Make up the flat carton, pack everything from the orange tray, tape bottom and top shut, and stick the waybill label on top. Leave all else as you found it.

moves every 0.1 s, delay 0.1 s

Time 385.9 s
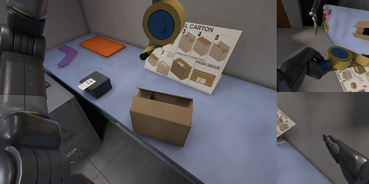C545 R638549283522582553531443576030t555604574i526644596m504653602r483642601l460624584e623558169 L512512352547566559421501561016t515471624i520439626m504440625r487442622l472443609e423536332 E537539

B497438553
B497442549
B498447545
B498454539
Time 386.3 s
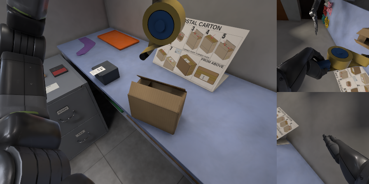C545 R638549283521582553531442576030t555604574i526644596m504653602r483642601l460624584e623558169 L512512352547565560421501561016t515471624i520439626m504440625r487442622l472443609e422536333 E537539

B498460533
Lt502478493l500501500 B498469526
B499478519
B499487511
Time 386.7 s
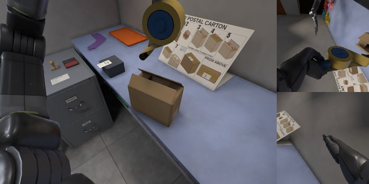C545 R638549284521582553531443576030t555604574i526644596m504653602r483642601l460624584e623558169 L512512352546566560421501561016t515471624i520439626m504440625r487442622l471444609e422536333 E537539

hold
hold
hold
hold
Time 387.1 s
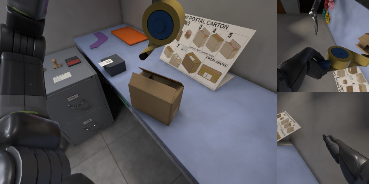C545 R638549283522582553531443576030t555604574i526644596m504653602r483642601l460624584e624558168 L512512352547566559421501561016t515471624i520439625m504440625r487442622l471444609e423536332 E537539

hold
hold
hold
hold
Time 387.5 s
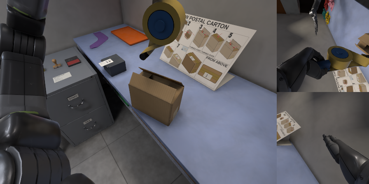C545 R638549283521582553531443576030t555604574i526644596m504653602r483642601l460624584e623558168 L512512351547566559421501561016t515471624i520439625m504440625r487442622l471444609e423536332 E537539

R476505509498498501500
R452512519496495502500 Lt503471489i500517493m500509496r501502499
R439516525495494502500 Lt503470488i500518493r501503499
R439515525495494502500 Lt503469488i500519493m501510496l500502500
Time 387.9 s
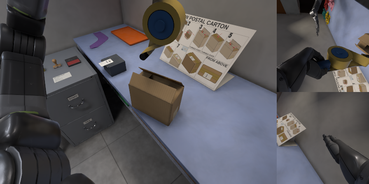C545 R623553290517585551528447580030t555604574i526644596m504653602r483642601l460624584e625560176 L512512351547566559421501561016t515471624i520439625m504440625r488442622l471444609e423536332 E537539

R439515524496494502500 Lr500502499
R439515523496494502500e503503545
R438516521496494501500
R438515520496495501500
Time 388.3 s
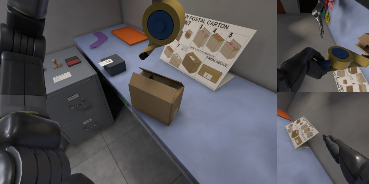C545 R599560299511588546523452585030t555604574i526644596m504653602r483642601l460624584e627561194 L512512351546566559421501561016t515471624i521440626m505441625r487442622l471445609e423536332 E537539

R438515520496496501500
R439516519496496501500
R437516517496496501500e484502557
R437516516497496501500e479500557 Lt503468488i499519492l502501500
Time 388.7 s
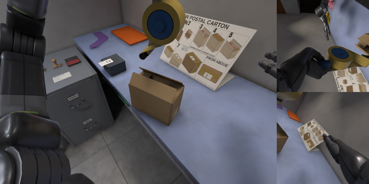C545 R574567307507591542518458589030t555604574i526644596m504653602r483642601l460624584e622563218 L512512351547566559421501561016t515471624i521440626m505441625r487442622l471445609e423536332 E537539

R437515515498497501500e474501557
R437516514498498501500e468503557
R437516512499500500500e462503556
R436516511e456503554
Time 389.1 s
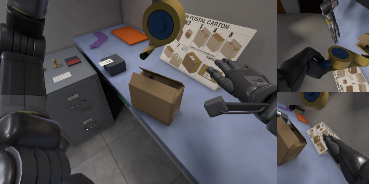C545 R548574314505592539517460590030t555604574i526644596m504653602r483642601l460624584e610564241 L512512351547566559421501561016t515471624i521440626m505440625r487442622l472445610e423536331 E537539

R436516510500502500500e451503551
R436516509500502500500e446502547
R436516508501503499500e445490542
R437516508502504499500e444471537
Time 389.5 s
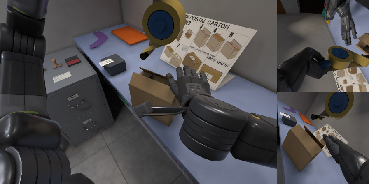C545 R522581318507592539519461590030t555604574i526644596m504653602r483642601l460624584e590563260 L512512351547566559421501561016t515471624i521440626m505440625r487442622l472445610e423536331 E537539

R442515511502504499500e444462530
R452515516502504499500e447477523
R473512528e465494513
R493511537501501500500e482510506
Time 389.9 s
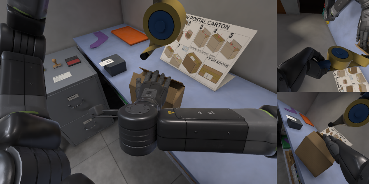C545 R503587326511591540523458588030t555604574i526644596m504653602r483643601l460624584e571554270 L513512351547566559421501561016t515471624i521440626m505440625r487442622l472445610e424536332 E537539

R506513533e495515501
R508518521
R506521509
R503523503e500522498
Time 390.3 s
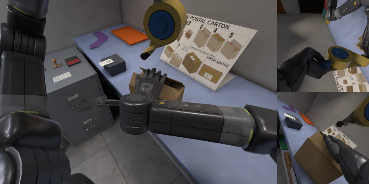C545 R505594336511591541524458587030t555604574i526644596m504653602r483644599l460624584e570559270 L513512351547566559421501561016t515471624i521440626m505440625r487442622l472445610e423535331 E537539

R501526499500500500500r499501498e498530497
R501527499r499500499l501499501e498534496
R501533499i500498503r499496503e498537494
R502534500i500497503r499496504l501498502e498535493
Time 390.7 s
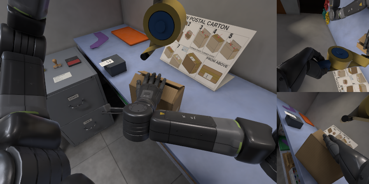C545 R505603338512590543523455587031t555604574i526646593m504654601r482646596l460624584e569571269 L513512351547566559421501561016t515471624i521440626m505440625r487442622l472445610e424536332 E537539

R501521498i500496505r500496504l500498502e498523495
Rt499500502r501498501
Ri501497504r501495504
Rt501498503i501496505r501497501l500498503
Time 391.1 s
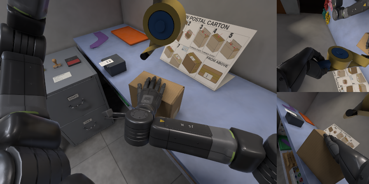C545 R505605338512589544524454586030t555606572i526646594m504655599r482647595l460624584e569575268 L513512351547566559421501561016t515471624i521440626m505440625r487442622l472445610e424536332 E537539

Ri501495506r501495504l500497503
Rm501497504r501497501
Rt502497504r500500498
Ri501494507m501496505r500499500 L501497498
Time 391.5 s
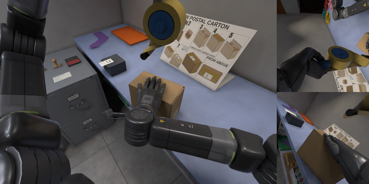C545 R505606338512589545524454586030t555606572i527646594m504656599r482646593l460624583e569575268 L513512351547566559421501561016t515471624i521440626m505440625r487442622l472445610e424536332 E537539

Rt502497505m501495506r501497502
Rm501495507r501497503l500497504
Rt501497505i501493507m501494507r500497504 L500498498
Rt502496505i501493507m501494507l500496504
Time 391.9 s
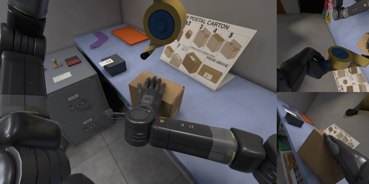C545 R505605338511589545524454585030t555605573i527645595m504655600r482645594l460624584e569575268 L513512351547566559421501561016t515471624i521440626m505440625r487442622l472445610e424536332 E537539

Ri500493508r500497504l500496505
Rt502496505r500497504
Rt502496505i500493508m501494507r500497505 Lt504468487r500501500l501502499
Rt502496505l500497503e497514496
